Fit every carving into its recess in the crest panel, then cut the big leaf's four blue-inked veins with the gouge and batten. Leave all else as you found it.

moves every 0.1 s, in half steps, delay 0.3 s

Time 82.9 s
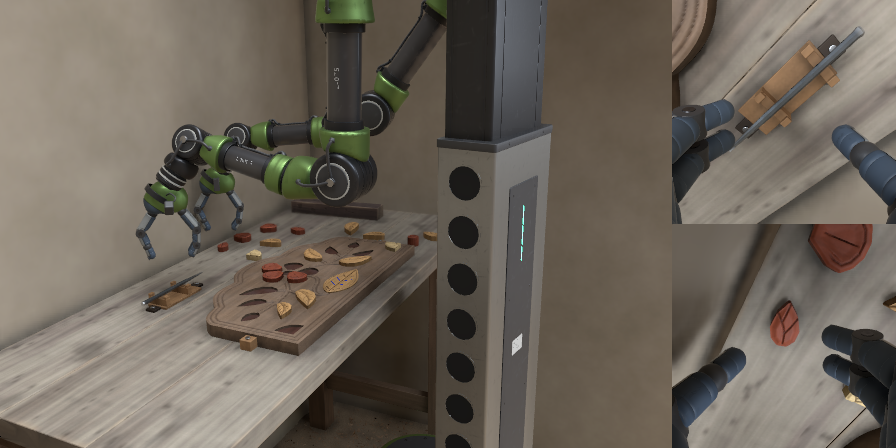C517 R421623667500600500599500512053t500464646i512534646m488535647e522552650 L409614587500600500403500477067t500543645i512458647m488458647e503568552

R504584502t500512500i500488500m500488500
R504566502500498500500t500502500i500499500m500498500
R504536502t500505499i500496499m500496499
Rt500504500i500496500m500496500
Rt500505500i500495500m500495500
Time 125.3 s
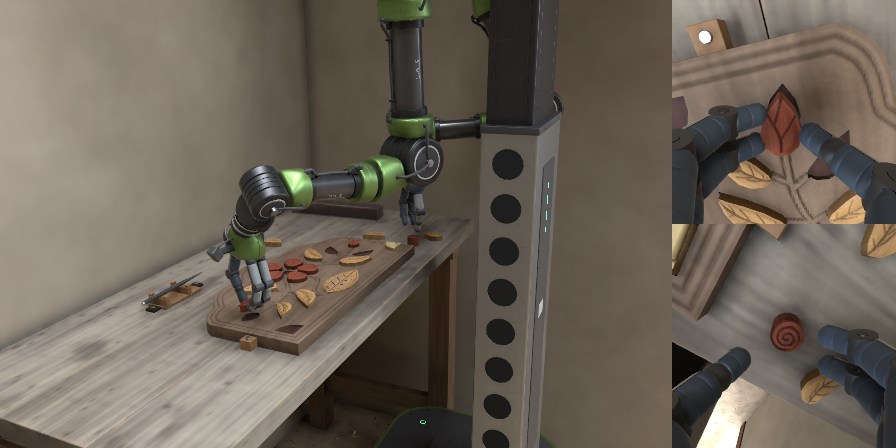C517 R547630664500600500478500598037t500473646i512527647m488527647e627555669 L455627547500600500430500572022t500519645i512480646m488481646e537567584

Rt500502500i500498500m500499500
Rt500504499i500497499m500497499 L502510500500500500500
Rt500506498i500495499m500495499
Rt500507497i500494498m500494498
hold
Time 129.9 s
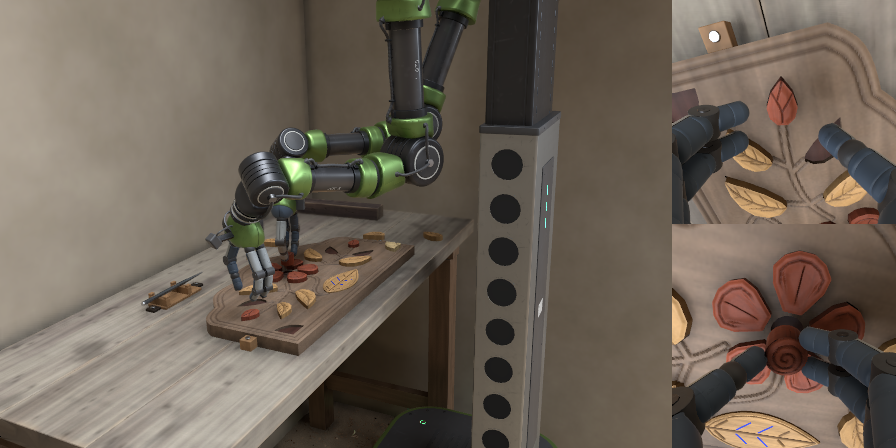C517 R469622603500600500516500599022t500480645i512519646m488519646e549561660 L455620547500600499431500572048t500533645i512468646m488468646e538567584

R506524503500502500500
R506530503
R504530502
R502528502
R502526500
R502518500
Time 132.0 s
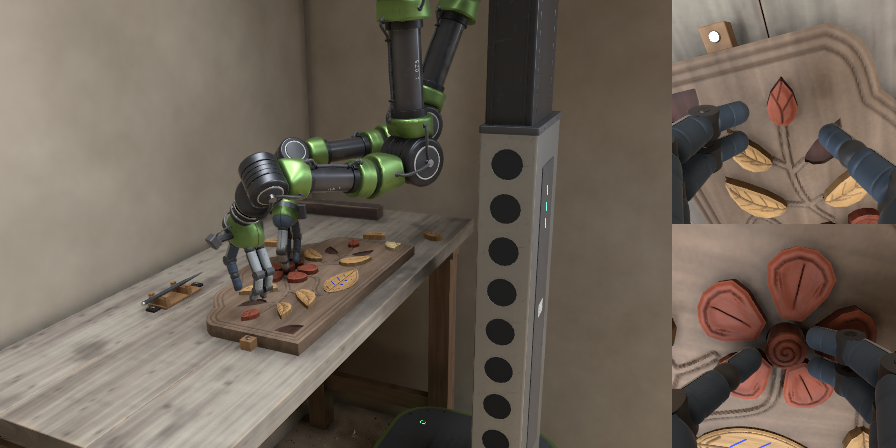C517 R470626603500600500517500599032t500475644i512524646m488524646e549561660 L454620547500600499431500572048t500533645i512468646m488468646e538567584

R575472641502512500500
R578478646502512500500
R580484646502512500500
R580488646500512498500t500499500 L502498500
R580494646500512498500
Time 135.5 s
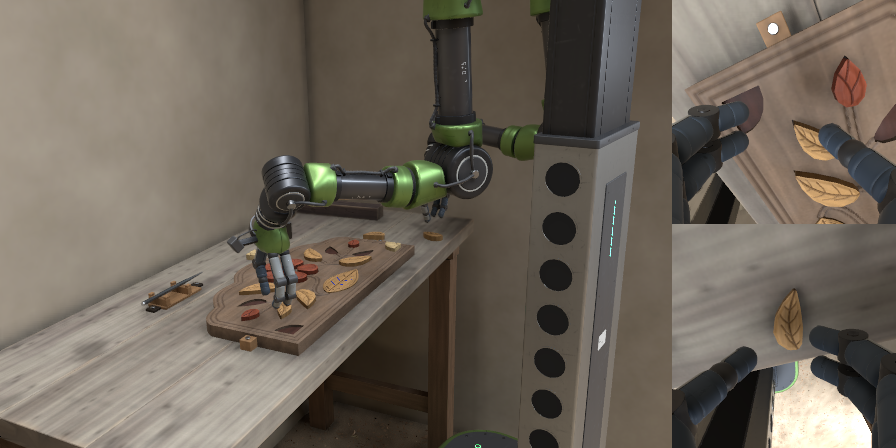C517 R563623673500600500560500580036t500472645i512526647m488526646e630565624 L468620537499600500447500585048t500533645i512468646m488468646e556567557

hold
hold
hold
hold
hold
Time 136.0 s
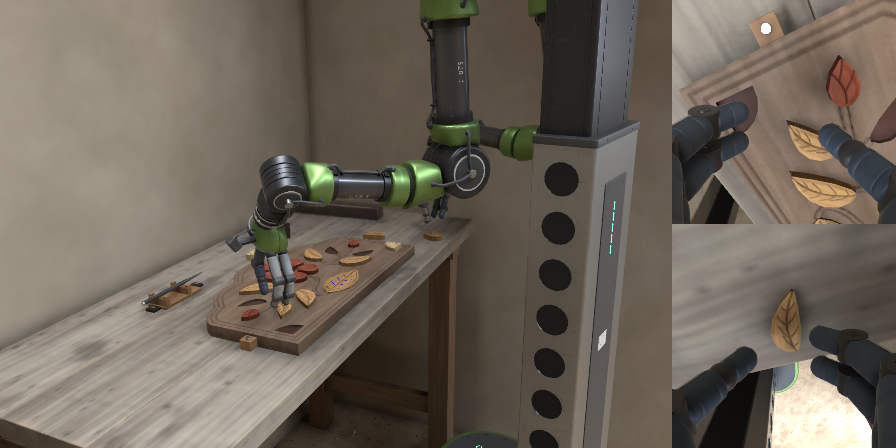C517 R562624675500600500560500580036t500472645i512526647m488526646e630565624 L467620539500600499447500585048t500533645i512468646m488468646e556567558

hold
R502500504t500493500i500507500m500507500 L498492540500506500500t500501500i500499500m500499500
R505500506 L493484583500514500500
R505500506t500495500 L491478623500522500500
L487478648500526500500
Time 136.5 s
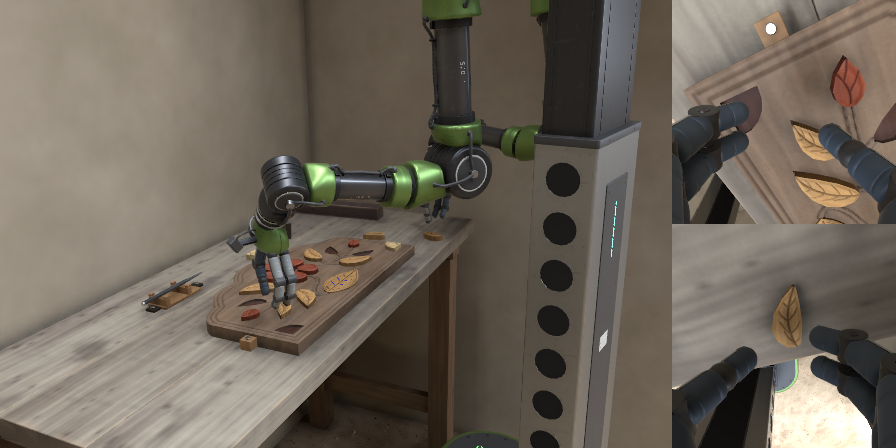C517 R562624674500600500560500580037t500472645i512526647m488526646e630565624 L467620538499600499447500585048t500533645i512468646m488468646e556567558

L486480660502526500500
L485482666502526500500
L487486666502528500500
L487488668502528500500
L487492668502528500500
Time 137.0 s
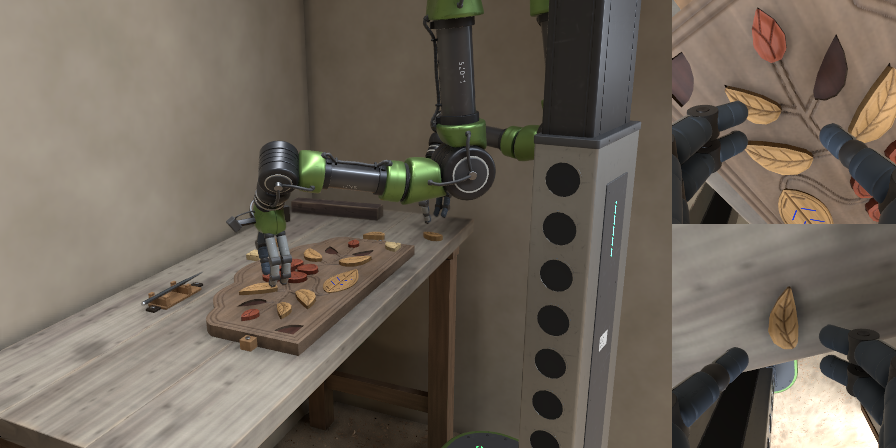C517 R562624675500600500560500580049t500466645i512533647m488533646e630566624 L465616564500600499460501592049t500534645i512467646m488467646e557567554

L487496668502528500500
L485500668504528500500
L485502668504528500500
L485506670504528500500
R502500500 L485508670502528500500
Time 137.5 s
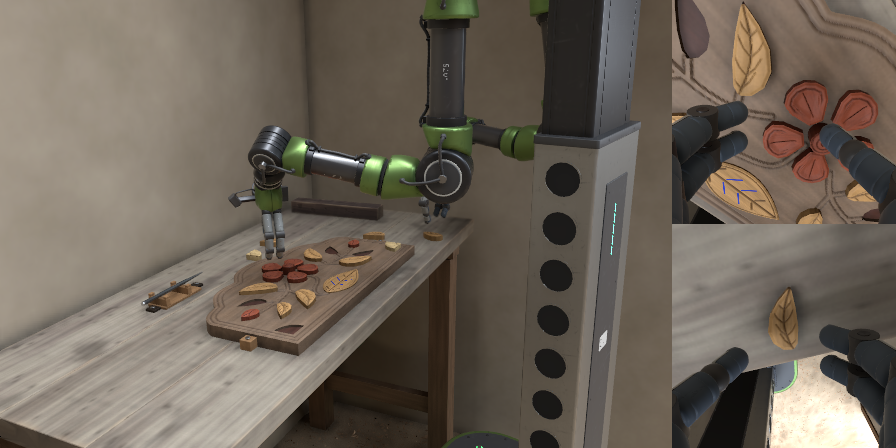C517 R562624675500600500560500580049t500466645i512533647m488533646e630566624 L462615596500600498478502598050t500534645i512467646m488467646e545568554

L485512668502528502500
L485516666502528502500
L485520666502528500500
L485522666502528500500
L487524664502528500500
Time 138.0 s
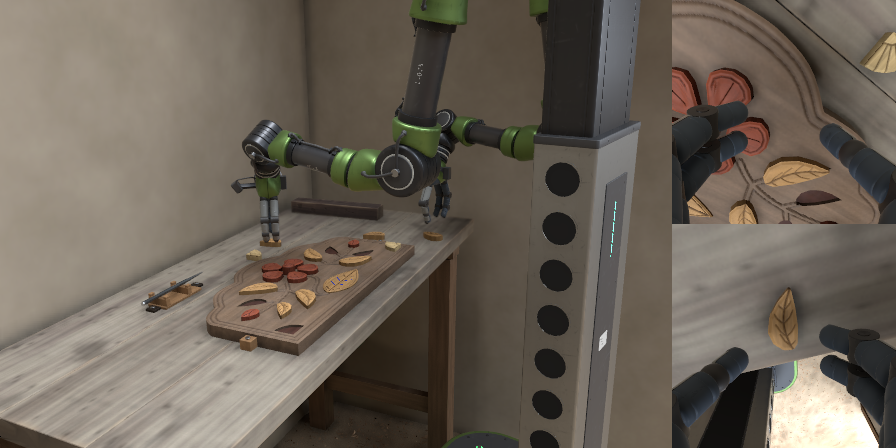C517 R562624675500600500560500580049t500466645i512533647m488533646e630566624 L458617630500600499497501600050t500534645i512467646m488467646e529565566

L486526658502528500500
L488524636502524500500
L491520605502518500500
L496512565
hold
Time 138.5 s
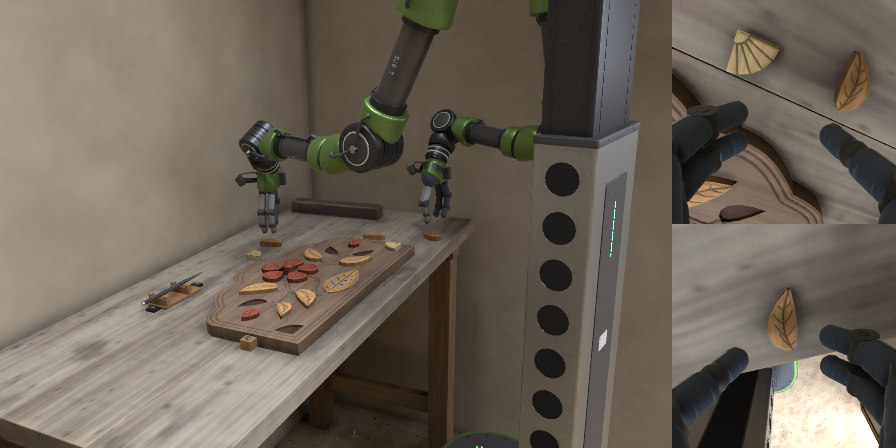C517 R562624675500600500560500580049t500466645i512533647m488533646e630565624 L455622662500600499516501599050t500534645i512467646m488467646e512554588

L499502510502502502500
L500500500
hold
hold
hold
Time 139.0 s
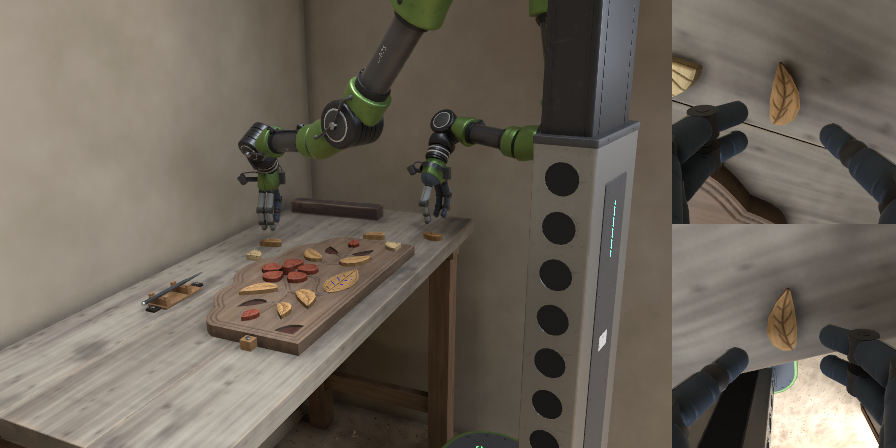C517 R563624675500600500560500580049t500466645i512533647m488533646e630565624 L454624673500600499522500597050t500534645i512467646m488467646e508549595

hold
R500498496
L500498496
hold
hold
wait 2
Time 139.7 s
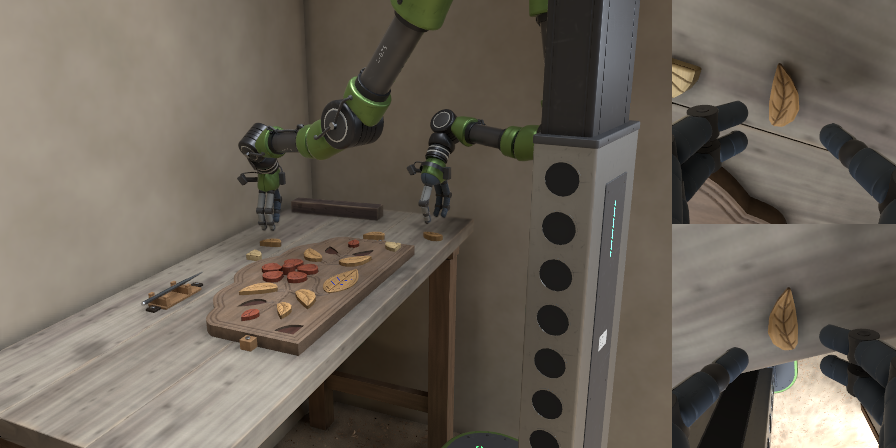C517 R562624675500600500560500580049t500466645i512533647m488533646e630565624 L454624673500600500523500597050t500534645i512467646m488467646e508549595

L502536500500502500500t500492500i500508500m500508500
L502568500t500488500i500512500m500512500
L502578500t500488500i500511500m500512500
L500562500t500498500i500501500m500501500
L502536498t500495499i500504499m500504499
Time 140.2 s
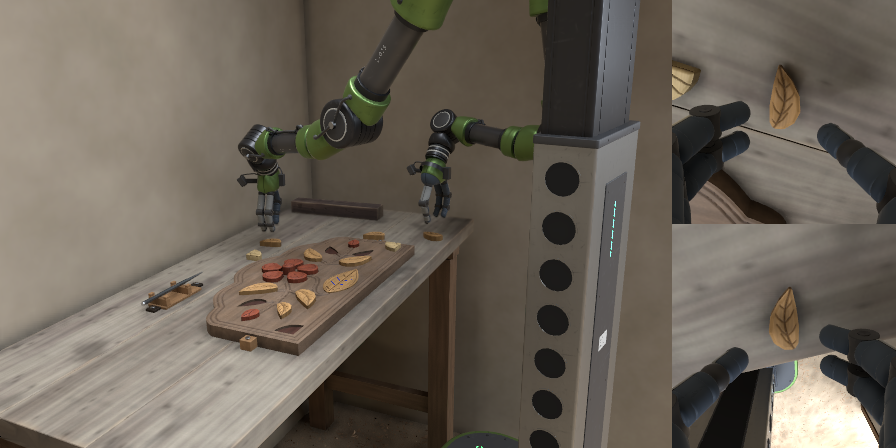C517 R562624675500600500560500580049t500466645i512533647m488533646e630565624 L454627673500600500523500597042t500530645i512471646m488471646e508549595

Lt500499500i500500501m500501500
Lt500496499i500503499m500504499
Lt500494498i500504499m500505499
Lt500492497i500506498m500506498
L502496500t500493498
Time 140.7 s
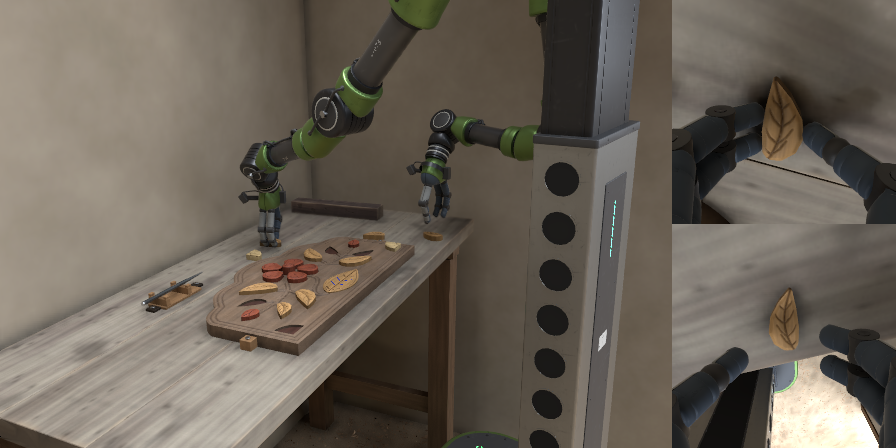C517 R562624675500600500560500580049t500466645i512533647m488533646e630565624 L454637673500600500523500597026t500521645i512478646m488479646e504544599

L500488500m500506499
L500476500
L502458498
L501442492m500507498
L501436472500496500500
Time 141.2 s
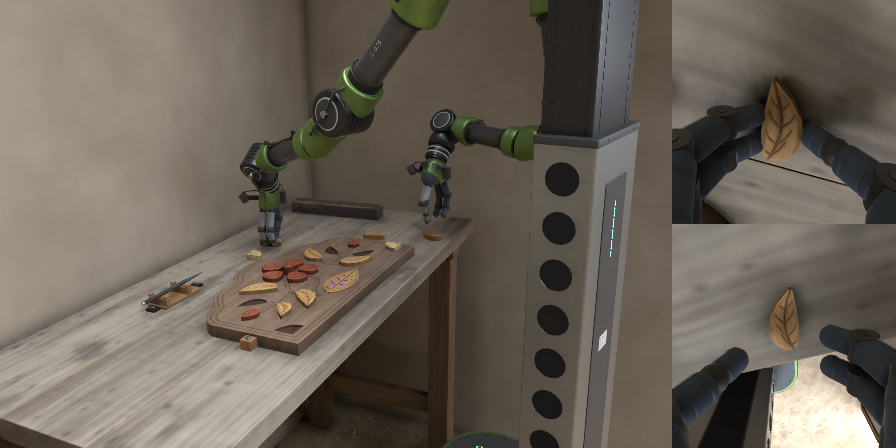C517 R562624675500600500560500580049t500466645i512533647m488533646e630565624 L454636673500600500523500597023t500520644i512479646m488479646e504544599

L503440442500492500500
L503446401500486500500
L502450369500482500500
L502456345500478500500
L503464333500476500500
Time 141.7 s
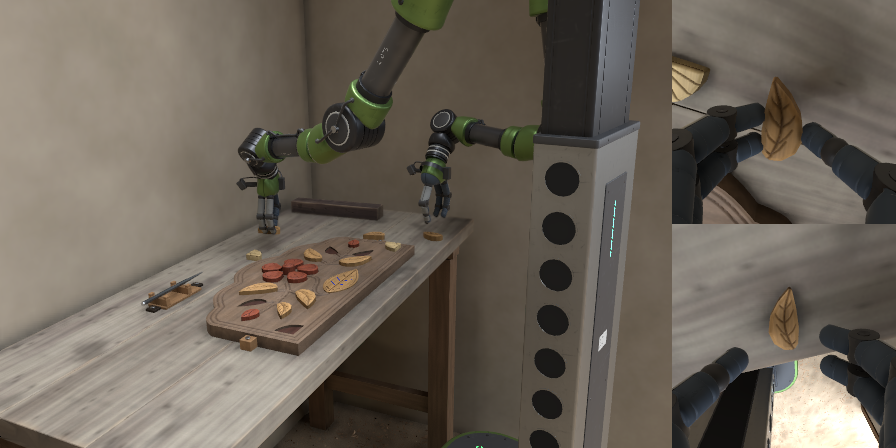C517 R562624675500600500560500580049t500466645i512533647m488533646e630565624 L454625666500600500520500598023t500520644i512479646m488479646e511553589

L504474327500476500500
L504480327498476498500
L504488327498476498500
L502494327498476498500
L502502327498474500500
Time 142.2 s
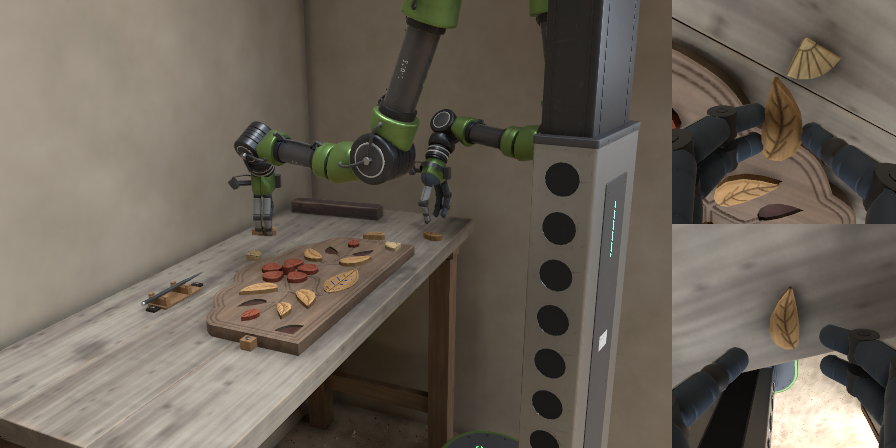C517 R562624675500600500560500580049t500466645i512533647m488533646e630565624 L454618638499600501506499600023t500520644i512479646m488479646e522563572

L502506325498474500500
L502512327498474500500
L502518327498476500500
L503524329498476500500
L503528331498476500500
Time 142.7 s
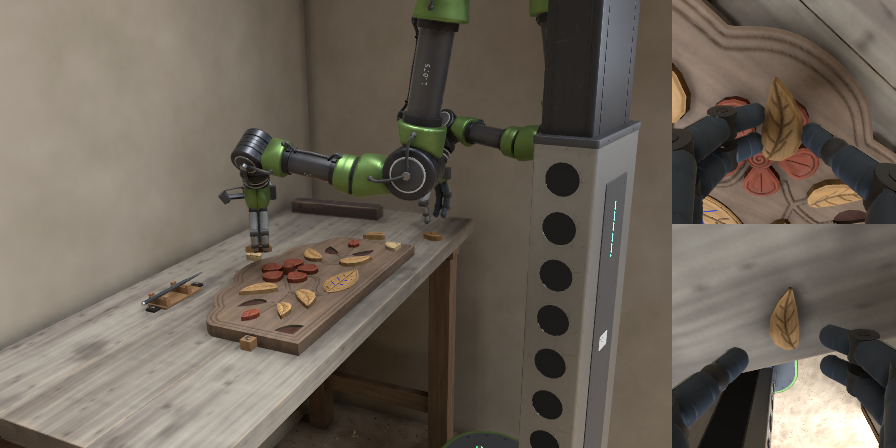C517 R562624675500600500560500580049t500466645i512533647m488533646e630565624 L454618600500600500487500599023t500520644i512479646m488479646e539567556

L502530349498478500500
L503528375498482500500
R502500500 L503520419
L502512458
hold
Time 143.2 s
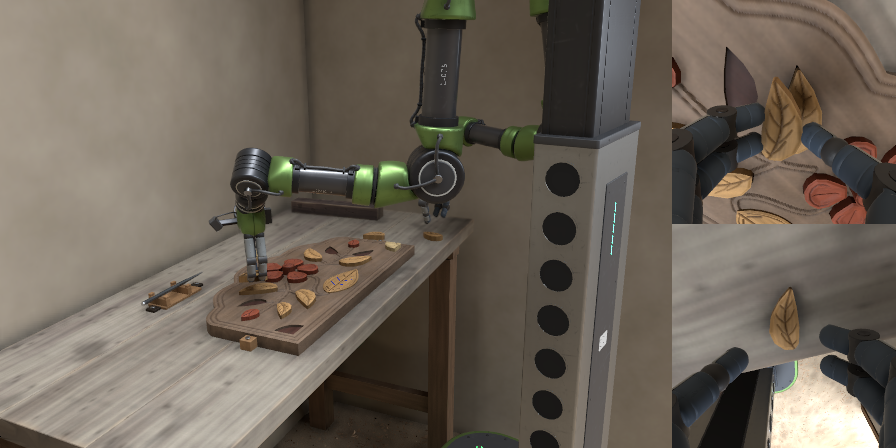C517 R562624675500600500560500580049t500466645i512533647m488533646e630566624 L455623572500600500473500596023t500520644i512479646m488479646e545568554

L501502494
L502500498
hold
R502520500500502500500t500508500i500491499m500492500 L502504500
R502556500500504500500t500512500i500487499m500489500 L502512498500498500500
R502578500t500512500i500488500m500489500 L502520498
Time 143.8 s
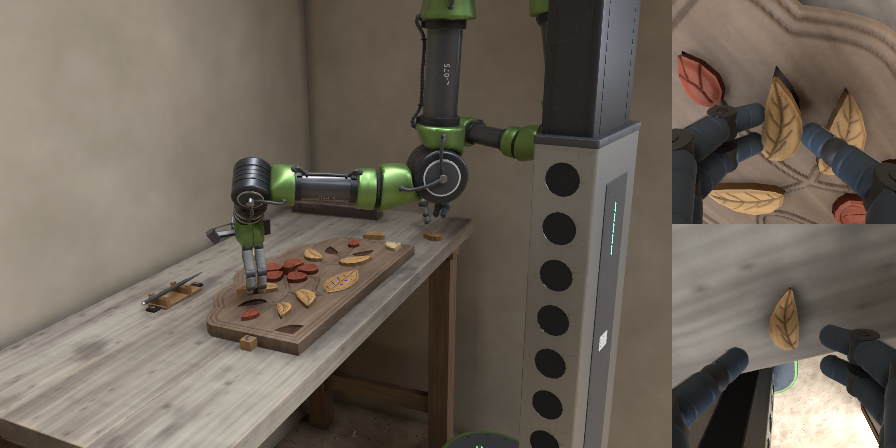C517 R562624675500600500560500580049t500466645i512533647m488533646e630566624 L455625564500600500470500595023t500520644i512479646m488479646e546568554

R502572500t500502500i500499500m500499500 L502526498
R502550500t500505498i500496499m500496499 L500526500
Rt500501500i500499500m500500501 L500526500
Rt500504500i500497500m500497500 L502522500
Rt500506499i500495499m500496499
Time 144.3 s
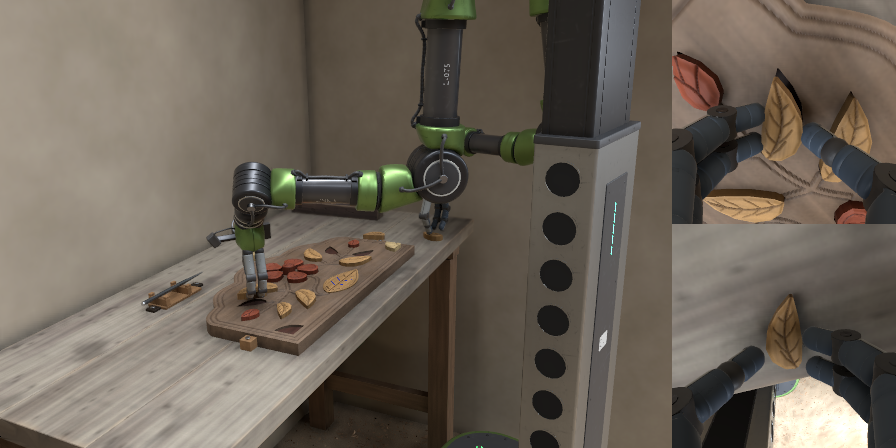C517 R562634675500600500562500579027t500478645i512521647m488523646e629566625 L455628564500600500469501595023t500520644i512479646m488479646e546568554

Rt500508497i500493498m500494498
hold
Rt500508497i500493498m500494498
Rt500507498
Lt500495499i500503500m500505499
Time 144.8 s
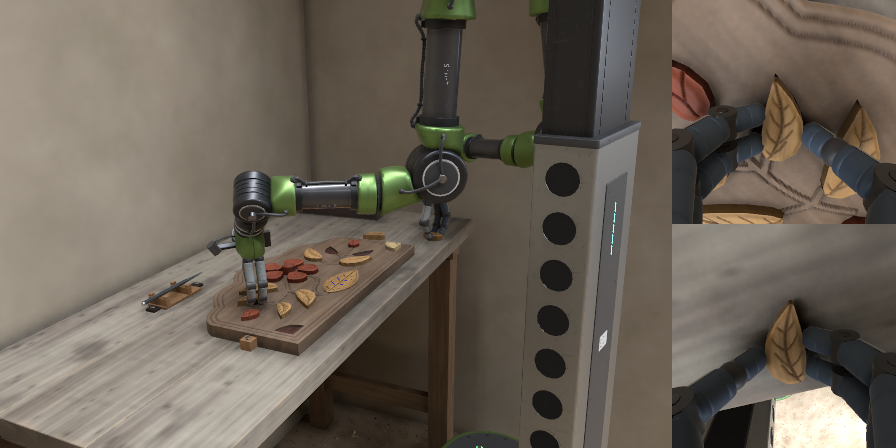C517 R562637675500600500562500579024t500480645i512520646m488521646e629566625 L454631564500600500469500595023t500520645i512480646m488480646e546568553

R500490500 L502504498t500498500i500501500m500502500
R500478500 Lt500501500i500499500m500499500
R500458500 Lt500502500i500498500m500498500
R496442496500502500500 Lt500504500i500497500m500496500
R470436483500508500500 L502500498t500505500i500495500m500495500
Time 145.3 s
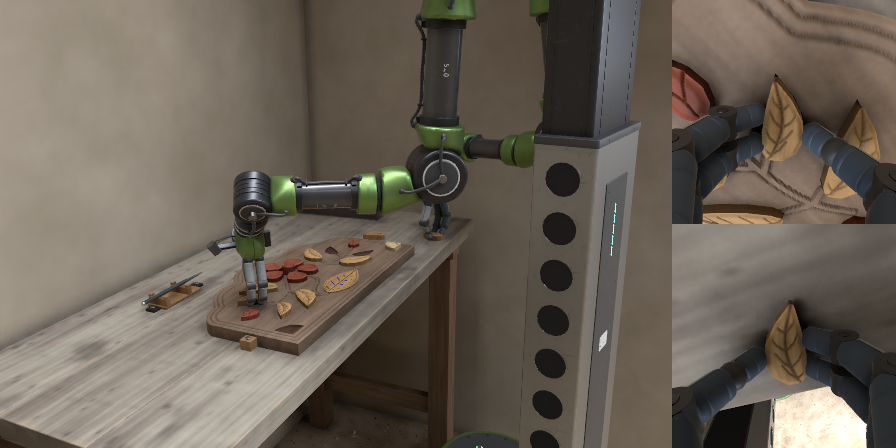C517 R562636675500600500562500579023t500480645i512520646m488521646e629566625 L454631564500600500469500595024t500520645i512479646m488479646e545568553

R441436467500516500500 L502494500t500513501i500487501m500487501
R407444448500524500500 L502470500t500515501i500486501m500486501
R386452438500528502500 L501448506500502500500t500512500
R373462429500532502500 L498440540500512500500t500503500i500498500m500498500
R367472426498534502500 L493448581500524500500t500498500
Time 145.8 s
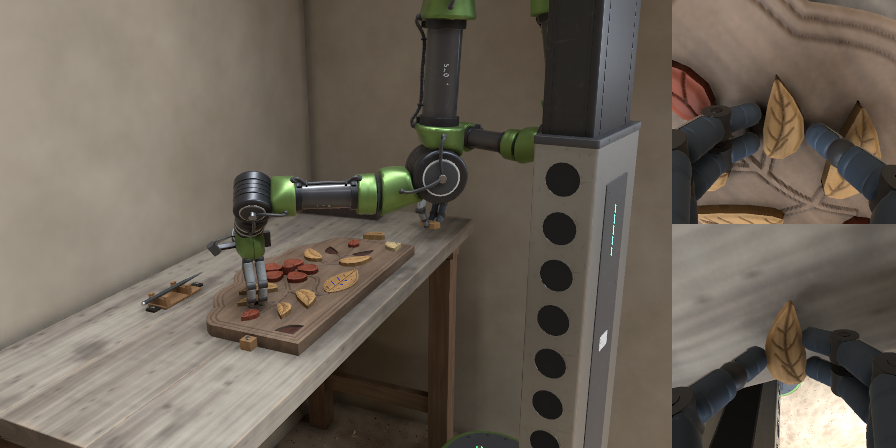C517 R557625673500600500566499575023t500480645i512520646m488521646e630566627 L454631564500600500469500595042t500530645i512471646m488471646e546568553

R363484424498534502500 L487458624500534500500i500502500m500502500
R361492424498534502500 L481466648500540500500
R361500424498534502500 L481474662502544500500
R361508424500534504500 L481482668502546500500
R363514424500534504500 L483488670502548500500
